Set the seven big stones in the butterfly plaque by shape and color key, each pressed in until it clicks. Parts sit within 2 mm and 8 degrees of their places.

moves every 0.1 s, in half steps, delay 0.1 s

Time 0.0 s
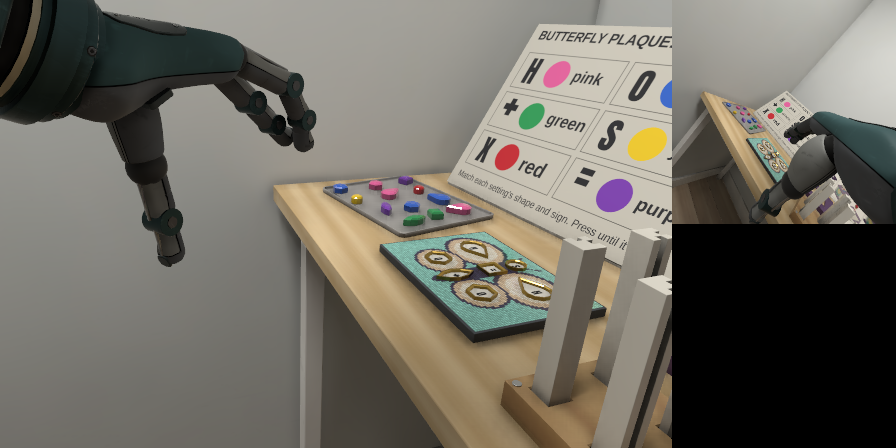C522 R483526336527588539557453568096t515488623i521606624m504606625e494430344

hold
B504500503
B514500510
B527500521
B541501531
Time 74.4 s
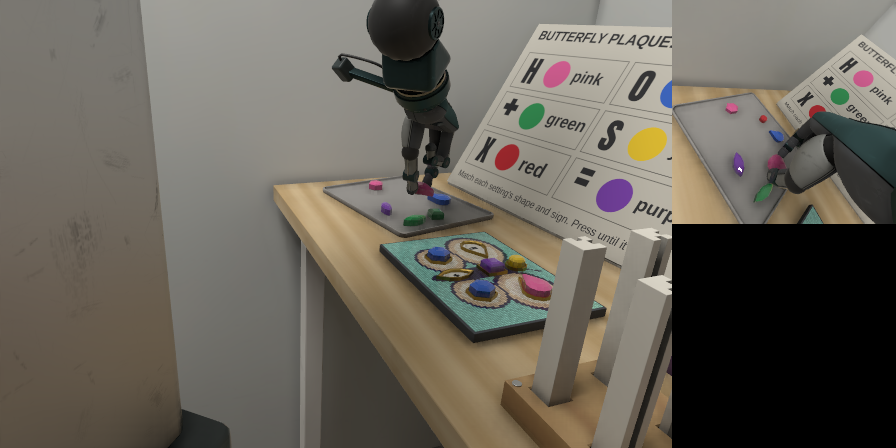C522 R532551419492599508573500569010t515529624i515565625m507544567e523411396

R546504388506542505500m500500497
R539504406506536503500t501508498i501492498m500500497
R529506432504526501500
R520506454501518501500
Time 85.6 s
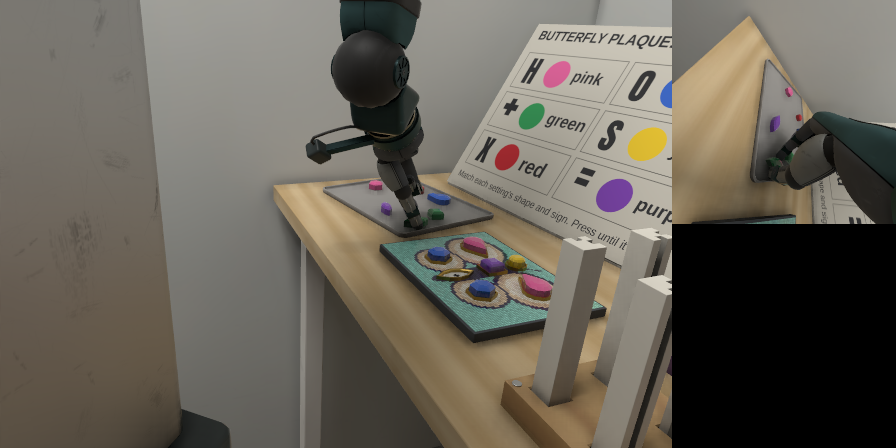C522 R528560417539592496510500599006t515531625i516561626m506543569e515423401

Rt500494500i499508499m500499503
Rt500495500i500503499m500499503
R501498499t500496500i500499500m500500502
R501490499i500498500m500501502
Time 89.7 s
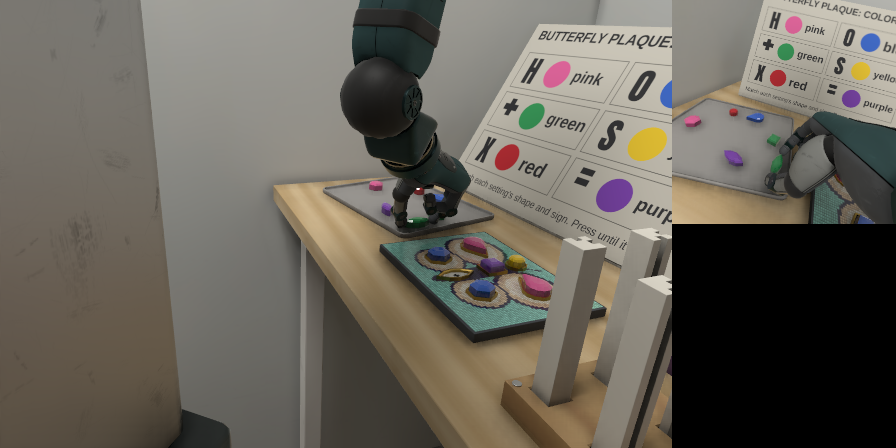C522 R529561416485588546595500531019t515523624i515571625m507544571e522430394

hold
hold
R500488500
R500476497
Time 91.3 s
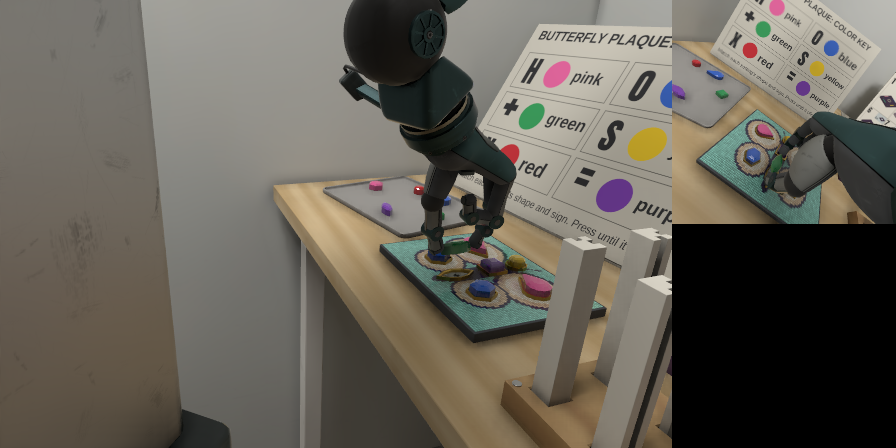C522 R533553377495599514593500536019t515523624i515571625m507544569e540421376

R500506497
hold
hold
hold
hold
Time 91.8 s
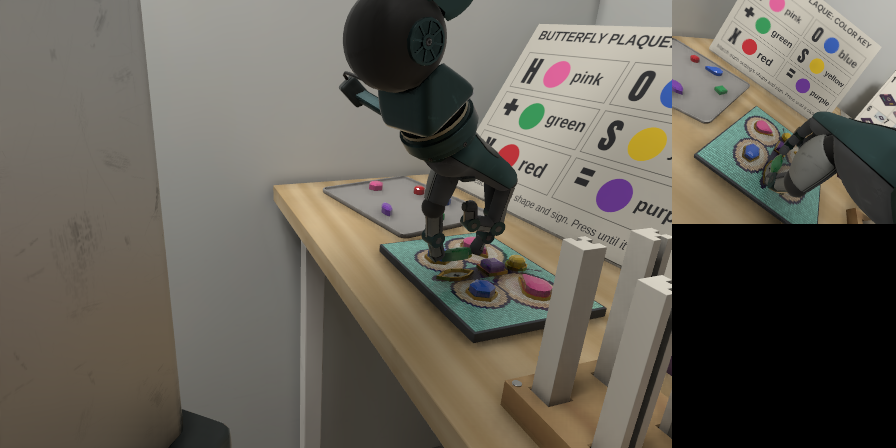C522 R533554377495599514594500535019t515523624i515571625m507544569e540421375

R500508500
R501516499
R501520499
R500516500
R500512500
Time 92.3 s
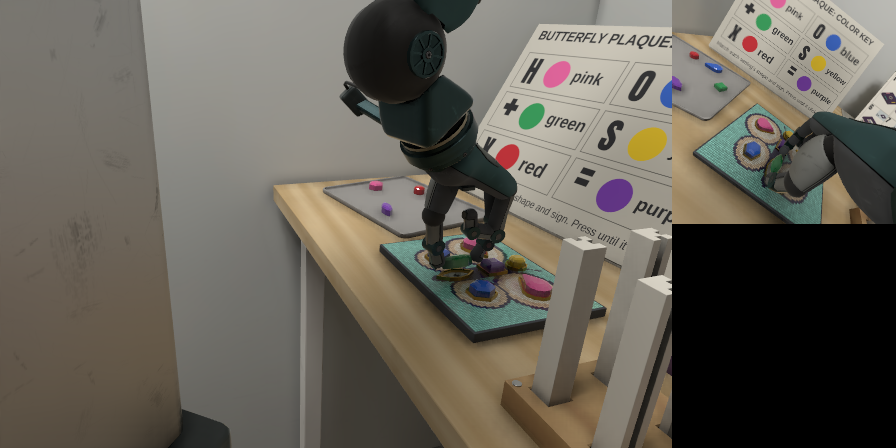C522 R533557377495599514594500535019t515523624i515571625m507544569e540425375

R500508500
hold
hold
hold
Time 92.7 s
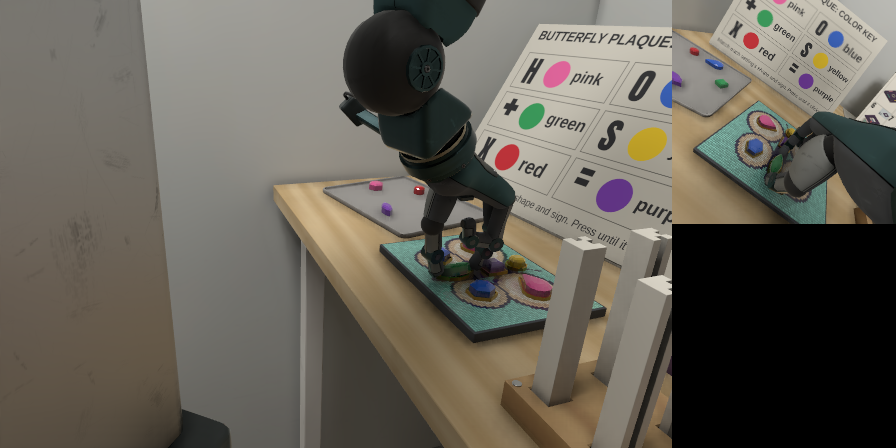C522 R533558377495599514594500535019t515523624i515571625m507544569e540425375

Rt500502500i500498500
Rt500499500i500499500
Rt500498500i500502500
Rt500497500i500503500
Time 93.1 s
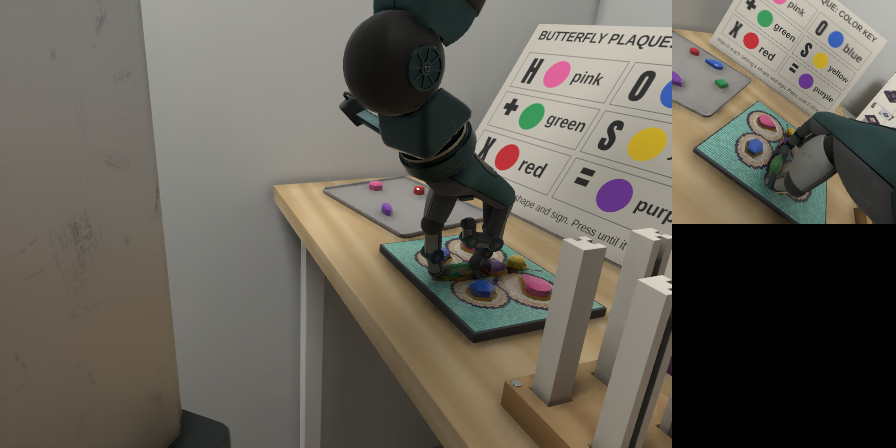C522 R533558377495599514594500535021t515522624i515571625m507544569e540425375

hold
Rt500498500m500500502
Ri500501500m500500503
Rm500500504
R500496500i500501500
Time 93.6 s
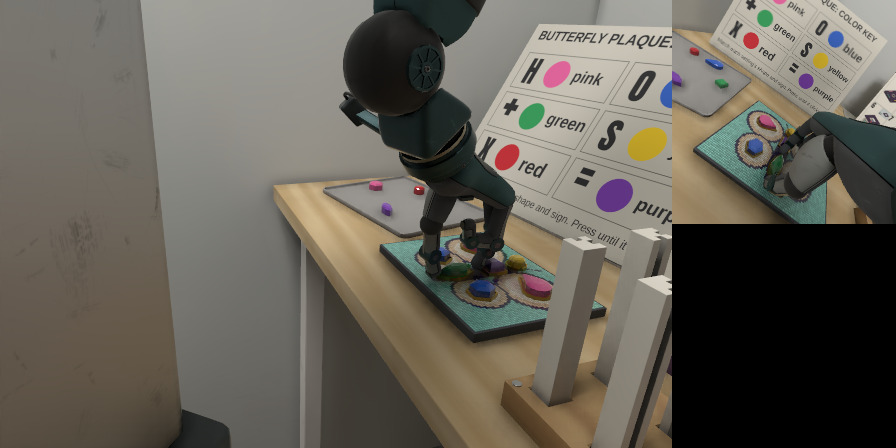C522 R533558377495599514594500535024t515519624i515574625m507544571e540425375

R500488500m500500502
R493478496499500504500
R481470491495502512500
R474474490494504516500
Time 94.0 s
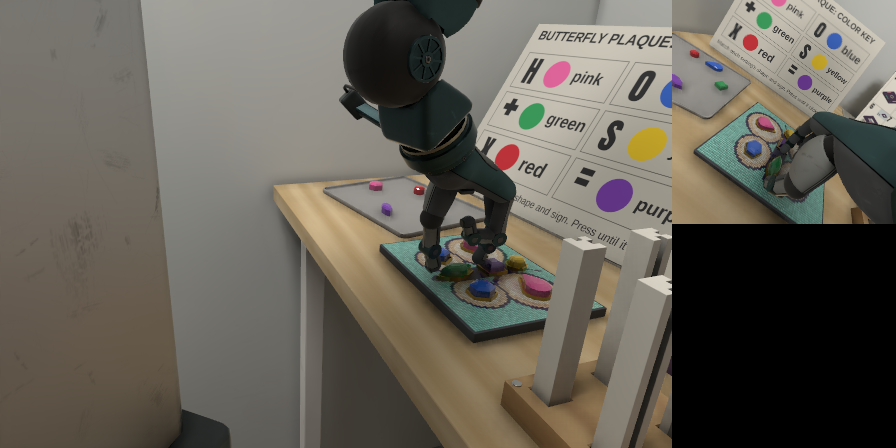C522 R532555376493599513594502535025t515519624i515575625m507544573e540421375

R475486491494504516500m500500501
R483498492495504514500
R488502495
hold
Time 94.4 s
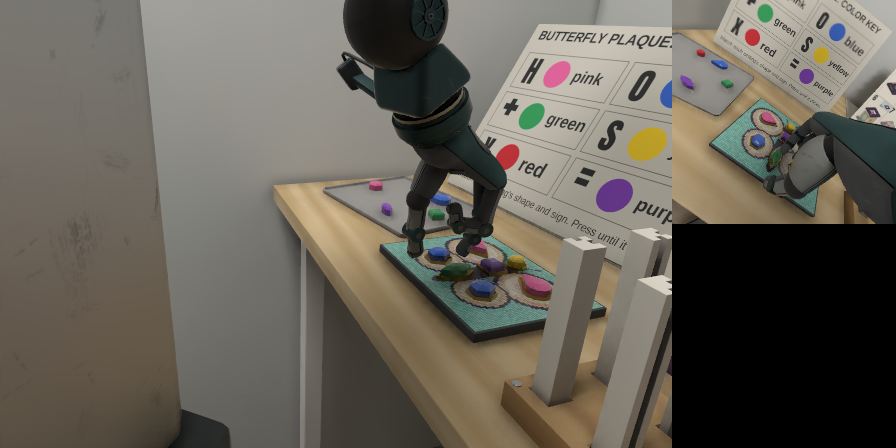C522 R527553374483598510594513532025t515519624i515575625m507544574e541417376

hold
hold
hold
R500506500
R500514500
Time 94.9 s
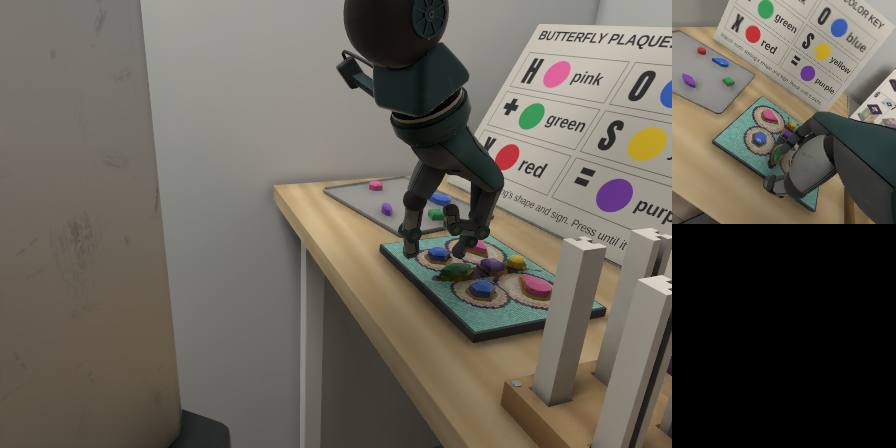C522 R527553374483598510594514532025t515519624i515575625m507544574e540417376

R499518501
R500518500
R499518499
R497522500i500503501
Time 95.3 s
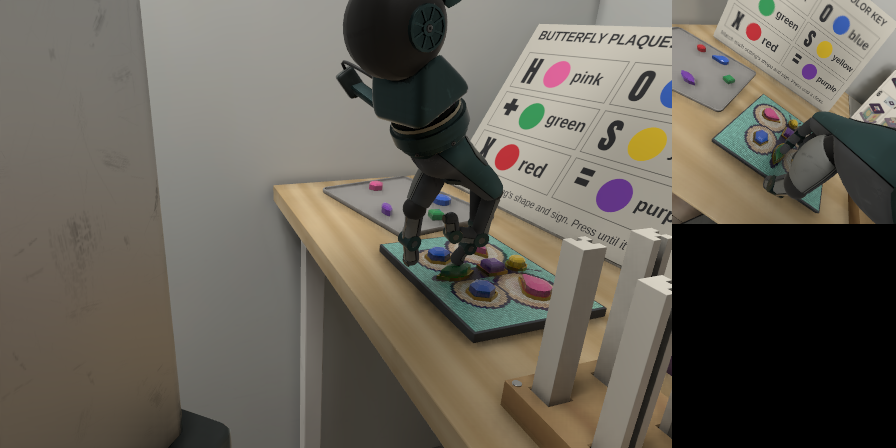C522 R527555374483598510594513532024t515519624i515572624m507544574e540420376

R496522499
R493522499i500506502
R492522500497500506500i499508503
Ri499509503
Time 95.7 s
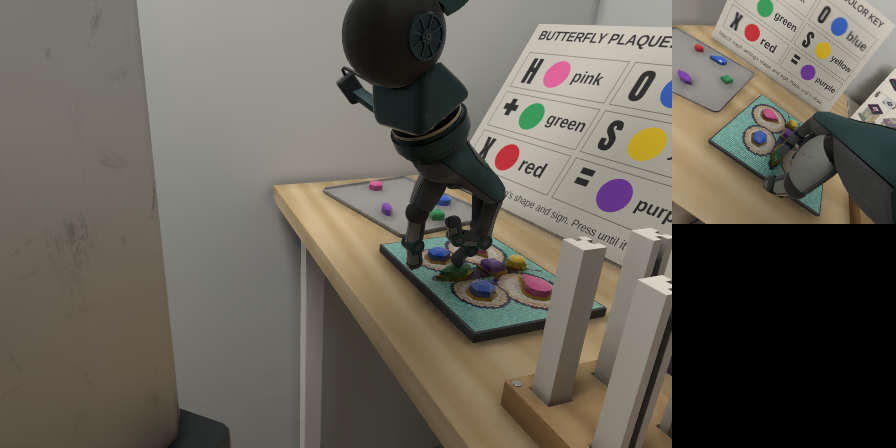C522 R528555374485598511594511532022t515519624i516570624m507544574e540421375

R490512499i499510503
R490504499i499512502
R493496502i498512502
R496490502
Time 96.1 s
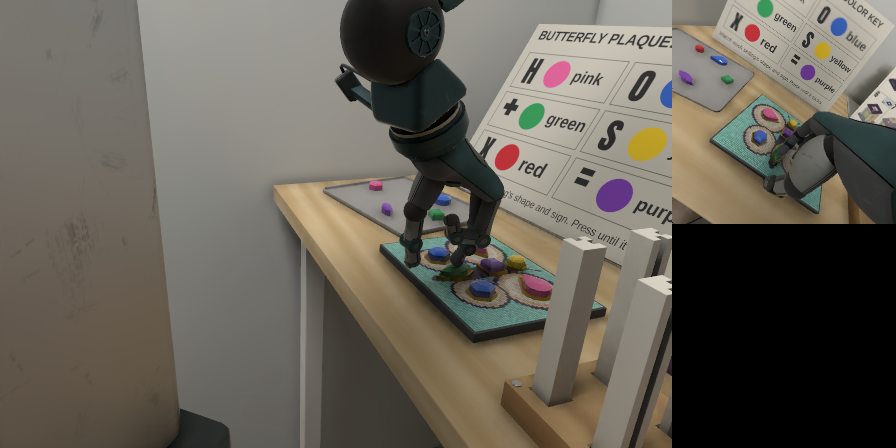C522 R527555374484598510594512532024t515519624i516573626m507544574e540420376

R500488503i499508500
R499488501i500498499
Ri501494499
Ri501494499
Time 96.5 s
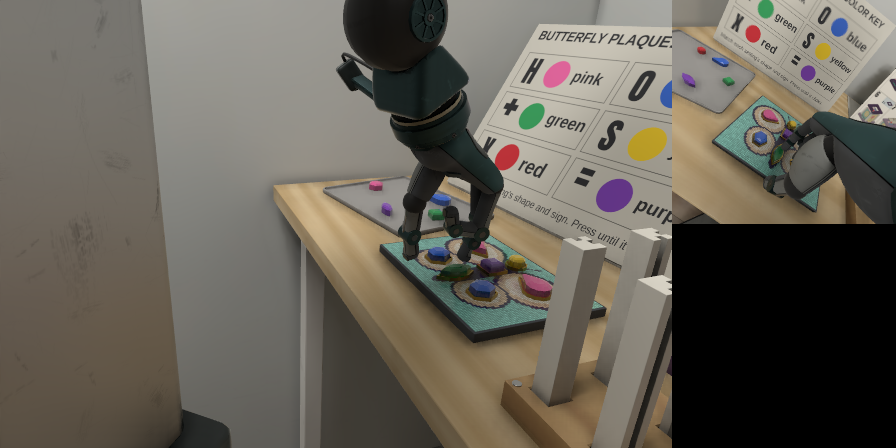C522 R526553374482598510594514532028t515519624i514580626m507544574e540417376

hold
hold
R500480500t500487500i500512500
R500458500500498500500t500485500i500514500
